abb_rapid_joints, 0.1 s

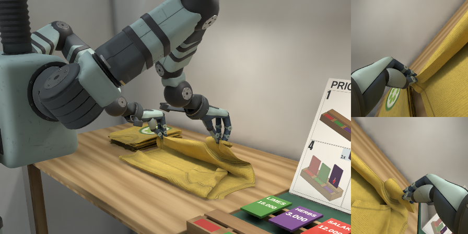R joints 127 23 46 124 54 37 6, 520 -132 107, 25 0 -97, 97 -4 25, 0, tips 12 35 105, 19 43 106, 3 44 106, -11 38 102. L joints 114 34 42 120 32 57 -23, 547 162 56, 39 0 -92, -92 1 -39, 0, tips 13 -34 104, 19 -43 106, 3 -39 106, -11 -38 102. Torso joints 672. Base. Camera -318 -1037 465, 59 77 -23, 78 -62 -5
T_ROB_R: MoveAbsJ [127.2,22.6,45.7,123.9,53.6,37.0,6.2], vmax, fine, tool0;
T_ROB_R: g_MoveTo 0.0;
T_ROB_R: Set_thumb [11.8,34.9,105.4];
T_ROB_R: Set_index [18.6,43.5,105.9];
T_ROB_R: Set_middle [2.9,44.3,105.9];
T_ROB_R: Set_ring [-10.7,38.3,102.4];
T_ROB_L: MoveAbsJ [114.0,33.8,41.8,120.1,31.5,56.6,-23.0], vmax, fine, tool0;
T_ROB_L: g_MoveTo 0.0;
T_ROB_L: Set_thumb [13.0,-33.8,104.2];
T_ROB_L: Set_index [18.7,-42.7,105.7];
T_ROB_L: Set_middle [2.9,-39.3,105.7];
T_ROB_L: Set_ring [-10.6,-38.4,102.4];
Set_torso [672.2];
Set_base [0.0,0.0,0.0];

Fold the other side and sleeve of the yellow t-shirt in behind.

T_ROB_R: MoveAbsJ [126.6,18.1,45.6,126.6,59.9,39.8,17.6], vmax, fine, tool0;
T_ROB_R: Set_thumb [18.7,76.0,80.0];
T_ROB_R: Set_index [14.5,17.9,92.1];
T_ROB_R: Set_middle [4.3,31.4,98.7];
T_ROB_R: Set_ring [-10.7,38.4,102.4];
T_ROB_L: MoveAbsJ [113.4,33.9,40.2,121.4,28.2,60.1,-24.8], vmax, fine, tool0;
T_ROB_L: Set_thumb [18.4,-69.8,81.3];
T_ROB_L: Set_index [14.3,-17.4,91.6];
T_ROB_L: Set_middle [4.9,-27.0,98.5];
Set_base [-0.1,0.0,0.0];
